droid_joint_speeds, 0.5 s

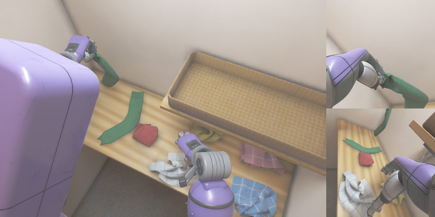R joints 23 20 -6 128 44 -97 -21, 380 -131 962, 0 0 -100, 65 76 0, 96, tips 15 -12 123, 21 106 124, 4 107 125, -13 107 122. L joints 37 13 6 124 -3 -83 13, 536 302 1108, 45 15 -88, -84 -28 -47, 0, tips 16 -43 122, 21 -59 125, 4 -58 125, -12 -54 121. Torso joints 505. Base. Camera 132 -212 1748, 42 26 -87, 44 -90 -5

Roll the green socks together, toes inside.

[0.00, 0.00, 0.00, 0.00, 0.00, 0.00, 0.00, 0.00, 0.000, 0.000, 0.000, 0.000, 0.000, 0.000, 0.000, 0.000, 0.000, 0.000, 0.000, 0.000, 0.09, -0.01, -0.38, -0.04, -0.23, -0.08, 0.29, 1.00, 0.000, 0.000, 0.000, 0.000, 0.000, 0.000, 0.000, 0.000, 0.000, 0.000, 0.000, 0.000, 0.001, 0.000, 0.000, 0.000]
